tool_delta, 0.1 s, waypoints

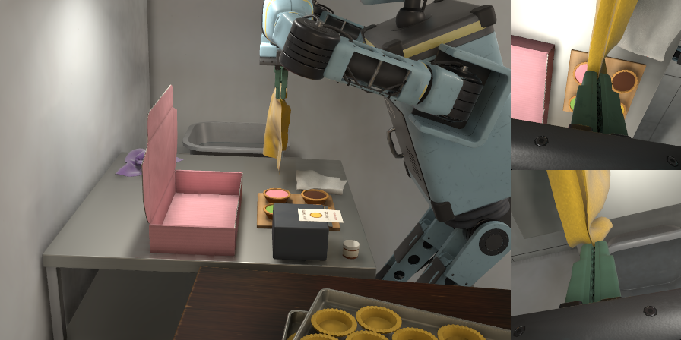R 78 323 1622, -1 100 0, -100 -1 3, 1. L 73 322 1426, -1 100 1, 100 1 -3, 2. Base. Camera 580, 1 35 94, 100 -3 0

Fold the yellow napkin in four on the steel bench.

R497487502501500501499 L497512501499500501498 B500500500
